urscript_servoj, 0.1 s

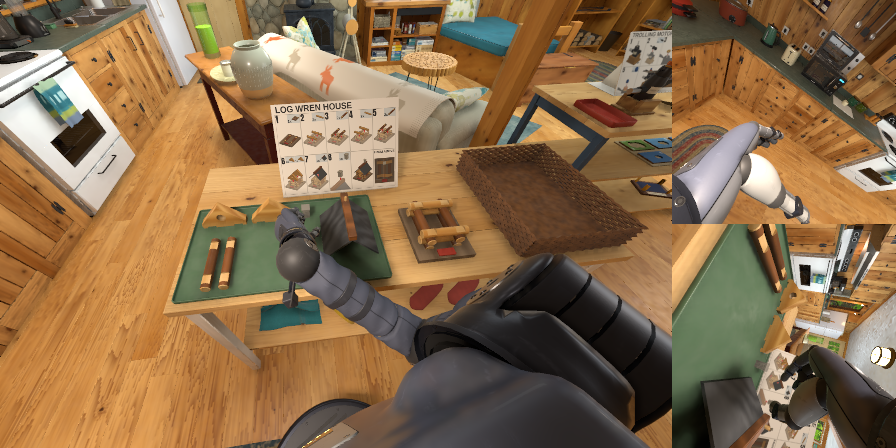R joints 8 11 -27 128 -32 -88 -30, 507 -251 137, 32 -77 -56, 89 44 -9, 19, tips 15 23 124, 15 71 125, 6 43 74, -10 40 66, -21 39 60. L joints -37 100 77 130 63 -104 160, 485 384 507, 89 -7 -45, 6 -96 28, 96, tips 15 12 123, 21 -106 124, 4 -106 125, -13 -107 122, -28 -104 102. Torso joints 711. Base. Head -36 48. Camera 133 -76 623, 53 -37 -76, -58 -81 -1
servoj([0.1458, 0.1952, -0.4695, 2.2259, -0.5649, -1.5424, -0.5279]) # right
rq_move(205) # right
set_thumb([0.015, 0.023, 0.124]) # right
set_index([0.015, 0.071, 0.125]) # right
set_middle([0.006, 0.043, 0.074]) # right
set_ring([-0.010, 0.040, 0.066]) # right
set_little([-0.021, 0.039, 0.060]) # right
servoj([-0.6481, 1.7522, 1.3443, 2.2602, 1.0927, -1.8182, 2.7875]) # left
rq_move(0) # left
set_thumb([0.015, 0.012, 0.123]) # left
set_index([0.021, -0.106, 0.124]) # left
set_middle([0.004, -0.106, 0.125]) # left
set_ring([-0.013, -0.107, 0.122]) # left
set_little([-0.028, -0.104, 0.102]) # left
set_torso([0.711])
set_base([0.000, 0.000, 0.0000])
set_head([-0.6228, 0.8389])

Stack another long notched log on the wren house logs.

servoj([0.2095, 0.1972, -0.5419, 2.1544, -0.4618, -1.4642, -0.5047]) # right
rq_move(204) # right
set_index([0.015, 0.070, 0.125]) # right
set_middle([0.006, 0.043, 0.075]) # right
set_little([-0.021, 0.039, 0.059]) # right
servoj([-0.6465, 1.7527, 1.3455, 2.2583, 1.0941, -1.8193, 2.7853]) # left
set_torso([0.710])
set_base([0.000, 0.000, -0.0004])
